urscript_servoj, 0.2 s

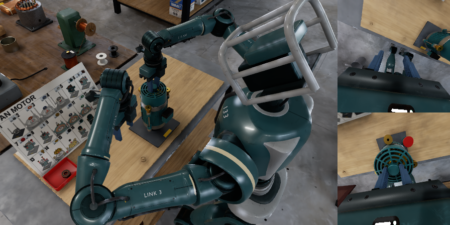R joints 107 18 -95 89 -74 91 -109, 460 -28 281, 1 0 -100, -1 -100 0, 31. L joints 108 57 -81 116 -70 107 -108, 375 233 336, 0 0 -100, 16 -99 0, 55. Torso joints 415. Base. Camera -4 547 979, 36 -54 -76, -81 -58 3
servoj([1.8746, 0.3084, -1.6557, 1.5464, -1.2925, 1.5848, -1.9011]) # right
rq_move(183) # right
servoj([1.8913, 0.9939, -1.4217, 2.0184, -1.2204, 1.8596, -1.8889]) # left
rq_move(128) # left
set_torso([0.415])
set_base([0.000, 0.000, 0.0000])

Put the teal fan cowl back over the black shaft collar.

rq_move(128) # right
servoj([1.8914, 0.9945, -1.4214, 2.0196, -1.2201, 1.8595, -1.8881]) # left
